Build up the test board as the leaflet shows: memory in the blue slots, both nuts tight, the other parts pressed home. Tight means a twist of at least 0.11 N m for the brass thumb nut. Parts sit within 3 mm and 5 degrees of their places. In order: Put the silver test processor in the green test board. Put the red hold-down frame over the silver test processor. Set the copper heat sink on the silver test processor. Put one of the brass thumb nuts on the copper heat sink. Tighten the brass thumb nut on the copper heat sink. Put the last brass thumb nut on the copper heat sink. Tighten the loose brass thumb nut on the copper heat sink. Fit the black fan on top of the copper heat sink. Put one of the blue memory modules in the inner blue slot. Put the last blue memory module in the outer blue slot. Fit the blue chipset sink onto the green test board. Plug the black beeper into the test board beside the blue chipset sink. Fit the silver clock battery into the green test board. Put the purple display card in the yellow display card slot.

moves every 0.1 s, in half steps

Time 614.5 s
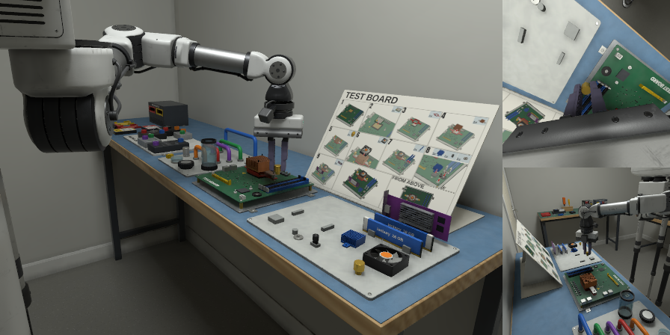C517 R515566469500600500401500514016e426496476

R469492601500466500500
R469494601502466500500
R469496601502466500500
R469496601500464500500
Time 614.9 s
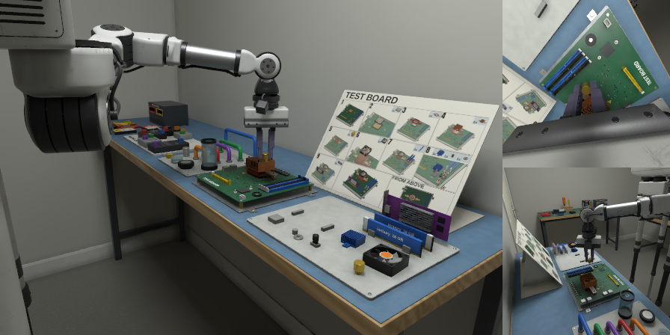C517 R508564491500600500401500489016e420497475

R467500601500464500500
R467504601500466500500
R468510599502466500500
R471518594502468502500
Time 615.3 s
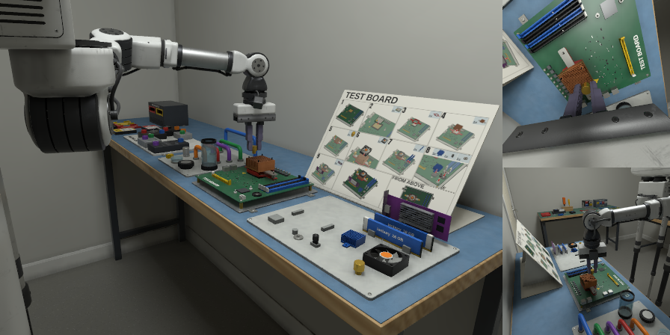C517 R500565512500600500407500463016e419499476

R478528576500474502500
R485536552500482500500
R493532526502490500500
R497520507
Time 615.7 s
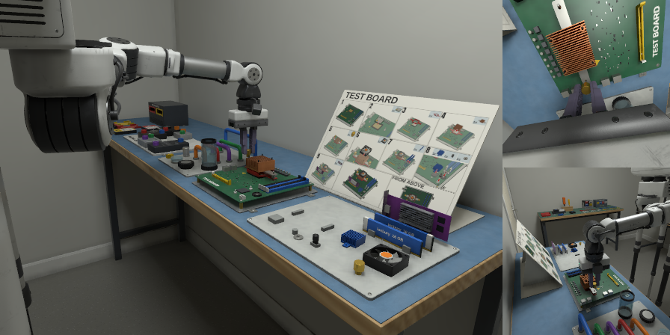C517 R496572524500600500414500450016e421504477

hold
R500502500
hold
hold
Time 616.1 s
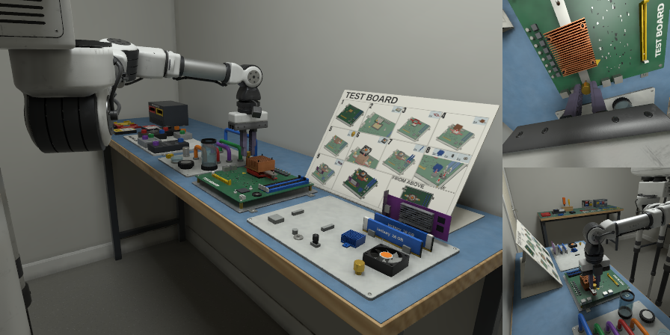C517 R496573525500600500414500450016e421504477

hold
R502502498
R502506500
R500510500
R500512500
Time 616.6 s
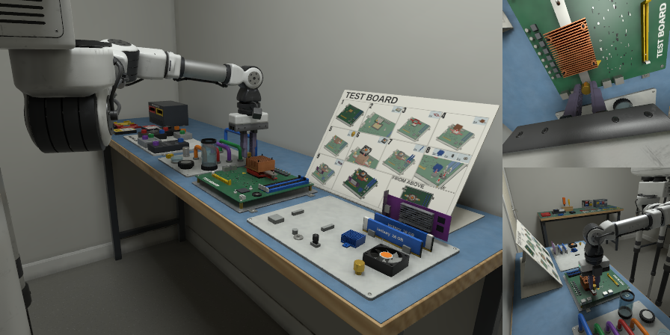C517 R497574524500600500414500450016e421505477

R500512500
R500510500
R500506500
R500500500
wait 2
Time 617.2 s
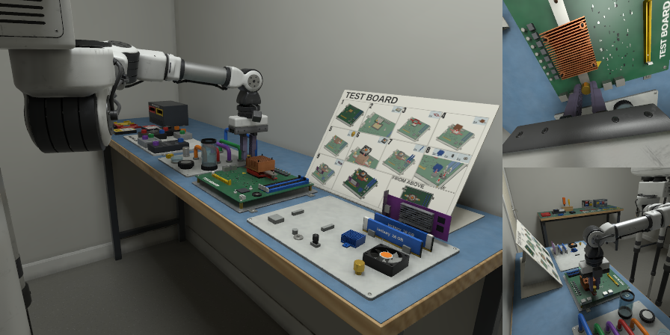C517 R496576524500600500414500450016e421505477

hold
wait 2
R502500502500524498500
R502500502500550498500
R502500502500576500500
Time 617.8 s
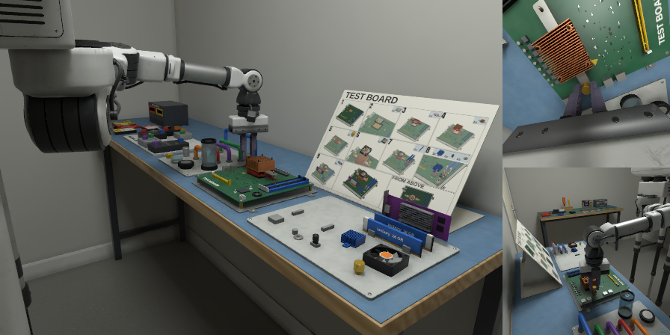C517 R496576524500600500404500472016e421506477

R502500502500598500500
R502500502500608498500
R502500502500610498500
R502500502500612498500
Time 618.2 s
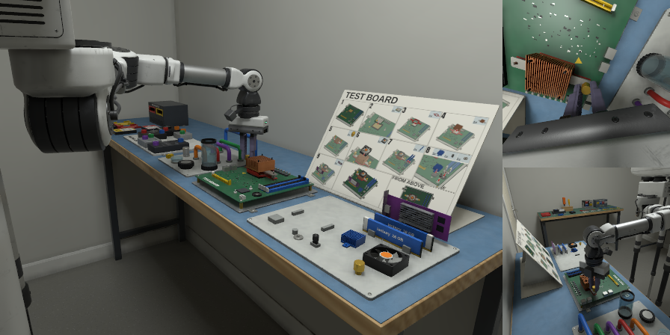C517 R496576524500600500413500549016e420508478

R502500502500612498500
R502500502500612498500
R502500502500610498500
R502500502500610498500
